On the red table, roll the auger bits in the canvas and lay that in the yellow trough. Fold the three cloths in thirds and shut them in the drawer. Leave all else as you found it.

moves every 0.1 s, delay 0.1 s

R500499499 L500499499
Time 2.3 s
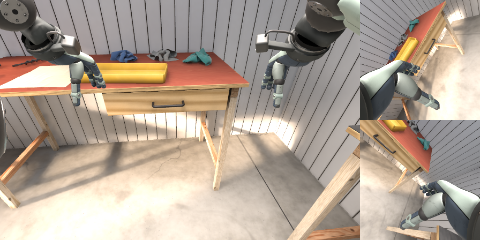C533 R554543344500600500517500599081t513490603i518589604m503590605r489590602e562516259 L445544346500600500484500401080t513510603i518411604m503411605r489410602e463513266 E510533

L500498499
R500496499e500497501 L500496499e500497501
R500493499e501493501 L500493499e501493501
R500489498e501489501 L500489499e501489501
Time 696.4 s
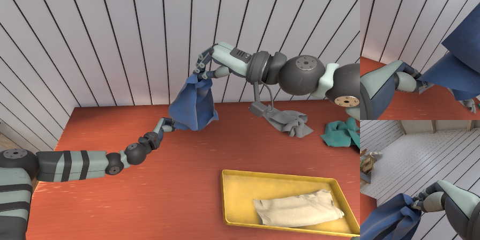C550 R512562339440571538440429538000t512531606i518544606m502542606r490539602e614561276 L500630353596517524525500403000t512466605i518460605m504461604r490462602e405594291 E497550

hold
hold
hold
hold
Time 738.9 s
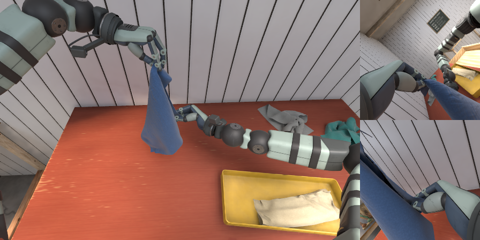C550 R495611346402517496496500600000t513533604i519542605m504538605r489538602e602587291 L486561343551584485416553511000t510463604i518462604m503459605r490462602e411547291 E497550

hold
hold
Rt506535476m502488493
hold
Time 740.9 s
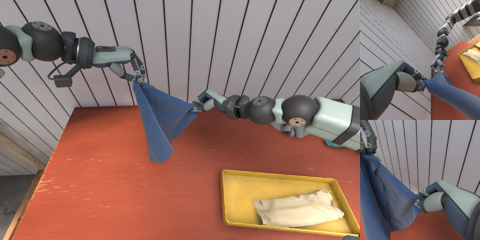C550 R511598343424565498486487598000t512537603i519542606m503538605r489538602e611565283 L473571340544589504418542461000t510463604i518461605m503460605r490462602e390553276 E497550

R507485496505498489500 L495508496498488502500
R506484495505499489500 L496508496498489502500
R505484495506499489500 L497508496498489502500
R505484495506498489500 L497508497498488502500
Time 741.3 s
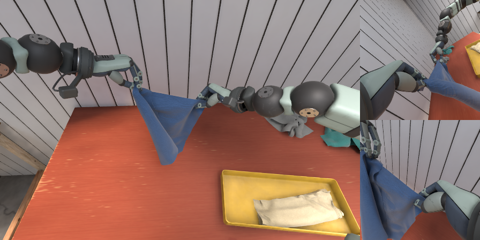C550 R514592342435576501481482596000t512538603i519543606m503538605r489538602e610559282 L471575339541591508425539447000t510463604i518460605m503460605r490462602e387554272 E497550

R505484496506498489500 L497508497498488503500
R505484496506499489500 L497508497498488503500
R505484495506499489500 L497509496497488502500
R504485495505499490500 L497508497497489502500
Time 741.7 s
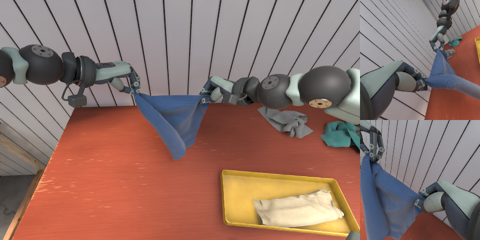C550 R516586341447585507476477594000t512538603i519543606m503538606r489538602e608552281 L470579338536592511434534433000t510463604i518460605m503460605r490462602e386554270 E497550

R504486496505499491500 L498507497498490502500t508464475
R503489497504499493500 L499505497499493502500
R502492498503499495500 L499504498499495501500
R502496498
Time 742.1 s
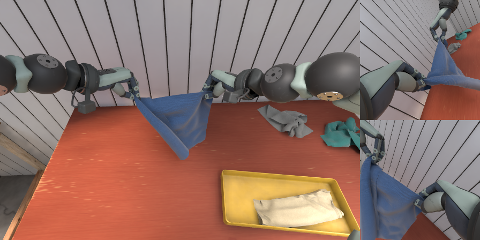C550 R518582340456589511472474592000t512538603i519543606m503538606r489538602e607547281 L469581338533594513441531426000t511463604i518460605m503460605r490462602e386553270 E497550

hold
L500500498
R500499499
L500499498500499500500
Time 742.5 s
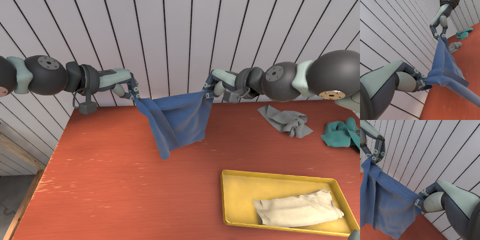C550 R518582340457589512472474592000t512538603i519543606m503538606r489538602e607547280 L469582338533594513441531425000t511463604i518460605m503460605r490462602e386553270 E497550

hold
hold
hold
hold
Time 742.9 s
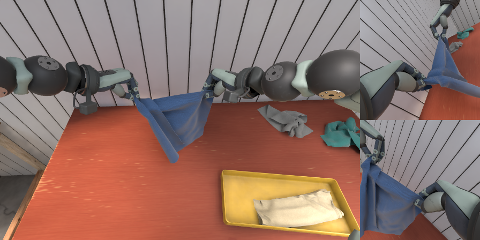C550 R518582340457589512472474592000t512538603i519543606m503538606r489538602e607547280 L469581338533594513442531425000t511463604i518460605m503460605r490462602e386553270 E497550

hold
L501500499
hold
hold
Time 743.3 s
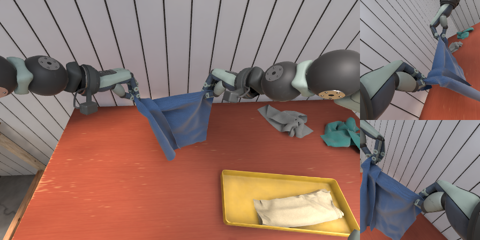C550 R518582340457589512472474592000t512538603i519543606m503538606r489538602e607547281 L469582338533594513442531425000t511463604i518460605m503460605r490462602e386553270 E497550

L500499499
hold
hold
hold
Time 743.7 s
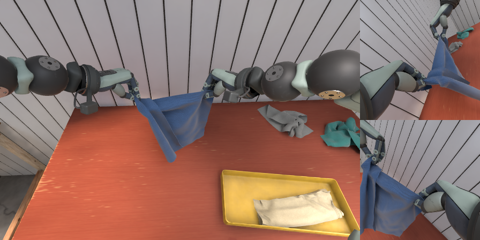C550 R518582340457589512472474592000t512538603i519543606m503538606r489538602e607547280 L469582338533594513442531425000t511463604i518460605m503460605r490462602e386553270 E497550

hold
hold
hold
hold
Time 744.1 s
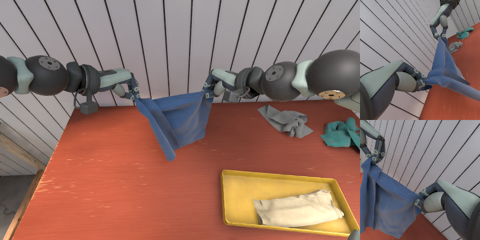C550 R518582340457589512472474592000t512538603i519543606m503538606r489538602e607547280 L469582338533594513442531425000t511463604i518460605m503460605r490462602e386553270 E497550

hold
hold
hold
hold
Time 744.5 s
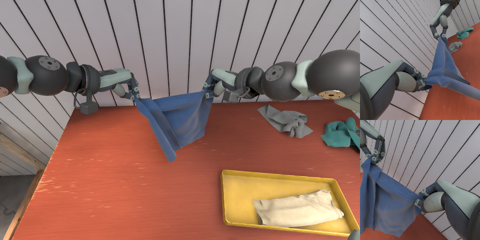C550 R518582340457589512472474592000t512538603i519543606m503538606r489538602e607547280 L469582338533594513442531425000t511463604i518460605m503460605r490462602e386553270 E497550

hold
hold
hold
hold
hold
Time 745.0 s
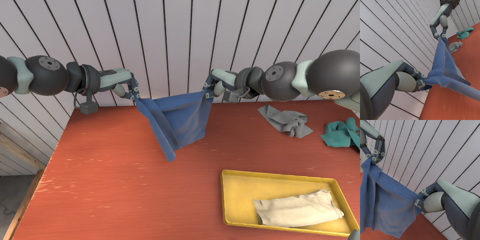C550 R518582340457589512472474592000t512538603i519543606m503538606r489538602e607547280 L469582338533594513442531425000t511463604i518460605m503460605r490462602e386553270 E497550

hold
R500499498 L500499498500503497500
R500499496500500499500 L499500497500506494500
R500499495 L498500496500509491500
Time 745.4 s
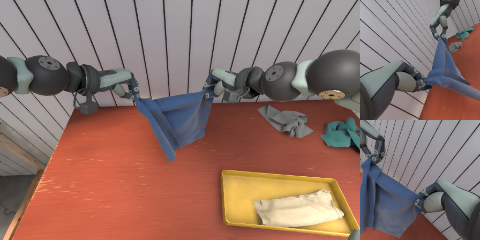C550 R518582340457589512472474592000t512538603i519543606m503538606r489538602e606547280 L469582338536593512441532426000t511463604i518460605m503460605r490462602e385555269 E497550

R500499494 L497500495501510489500
R500499494 L497500495501511487500
R501499494 L497500494500512487500
R501499494 L498500495500513487500
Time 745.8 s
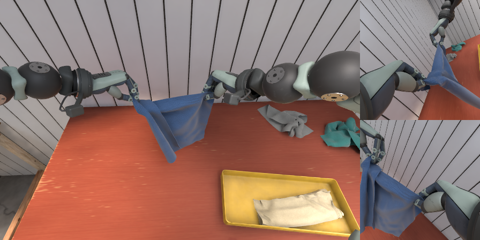C550 R518582338457590511471475592000t512538603i519543606m503538606r489538602e607547280 L469582336551586506436543436000t510463604i518461604m503460605r490462602e382561266 E497550

R501500494 L498500495500512487500
R501500494 L498501495500512487500
R501499494 L499500495500512487500
R501499494 L499500496500512487500
